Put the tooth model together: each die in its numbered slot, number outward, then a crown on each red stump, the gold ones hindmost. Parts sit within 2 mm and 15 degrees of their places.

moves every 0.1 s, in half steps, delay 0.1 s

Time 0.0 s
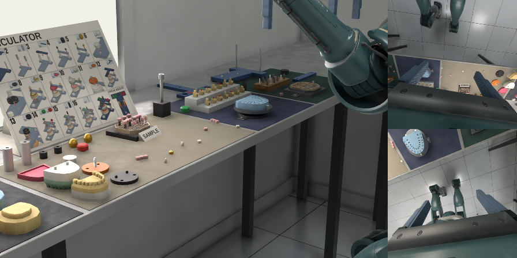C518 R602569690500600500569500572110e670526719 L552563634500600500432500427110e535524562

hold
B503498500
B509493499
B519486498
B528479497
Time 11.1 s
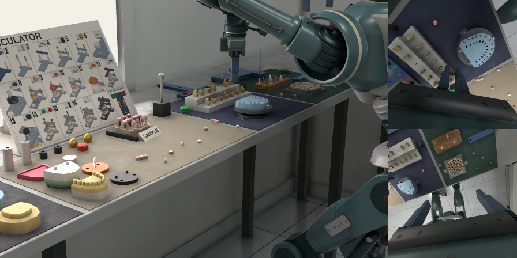C518 R595569748500600500571500570110e663526776 L530617714499600500500500400013e510541645

L514498457500538500500e498500462
L516498457500538500500e496504461
L514498455498540500500e496508461
L514498459498538500500e495508463
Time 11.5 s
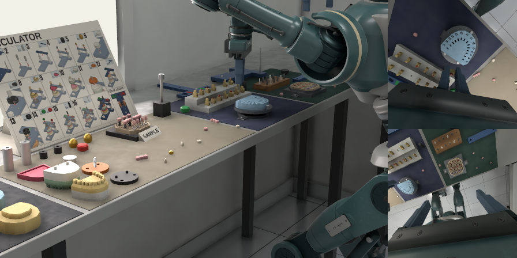C518 R595569748500600500571500570110e663527776 L533616705499600500472500404013e509542637

L511504465500534498500e497510470
L509512473500528500500
L506524480498516500500
L505530490
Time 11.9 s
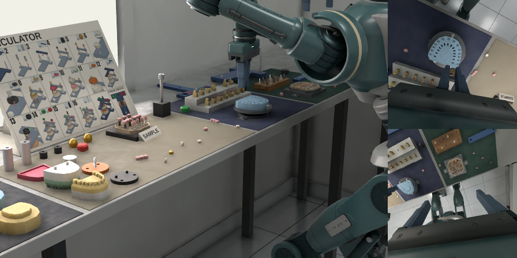C518 R595569748500600500571500570110e663526776 L535618698499600500451500413013e508544631

L502522498
L500508500
hold
hold
L500506500502502500500
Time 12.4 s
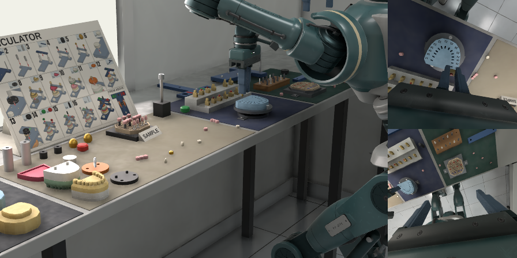C518 R595569748500600500571500570110e663526776 L536621697499600499450499413013e508546631

L500514500
L500514500
L500510500
L500508500
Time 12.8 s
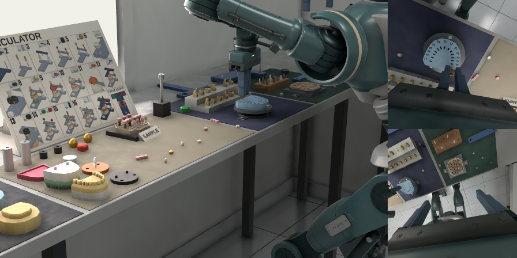C518 R595569748500600500571500570110e663526776 L536623697499600500450500414013e507547631

L500510500
L500510500
L500512500
L500512500
